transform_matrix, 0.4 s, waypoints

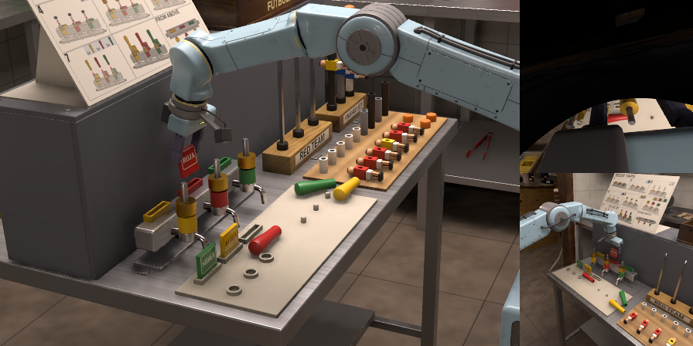R 816 23 158, 26 4 -96, 0 -100 -5, 55. Base. Camera 8 1260 741, 42 -82 -39, -89 -44 -4
matrix: 0.966 -0.001 0.260 0.816 -0.013 -0.999 0.044 0.023 0.260 -0.046 -0.965 0.158; gripper: 0.055
base: 0.000 0.000 0.000

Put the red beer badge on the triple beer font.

matrix: 0.965 -0.002 0.263 0.816 -0.014 -0.999 0.043 0.022 0.262 -0.045 -0.964 0.152; gripper: 0.047
